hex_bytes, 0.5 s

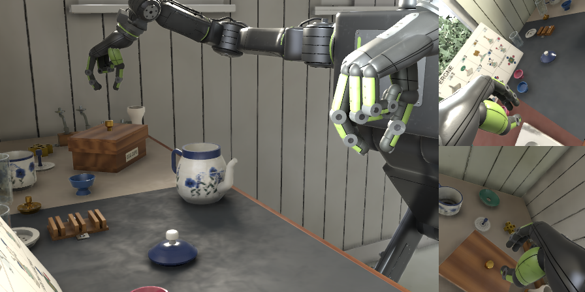R -289 159 1276, -1 100 0, -98 -1 19, 34, tips 15 22 124, 24 71 125, 6 72 125, -10 40 66, -21 39 60. L 167 131 534, 0 100 0, 100 0 -5, 13, tips 15 -33 125, 24 -60 125, 6 -61 126, -10 -40 66, -21 -39 60. Base. Camera 363, 0 25 97, 100 1 0

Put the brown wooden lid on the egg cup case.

done
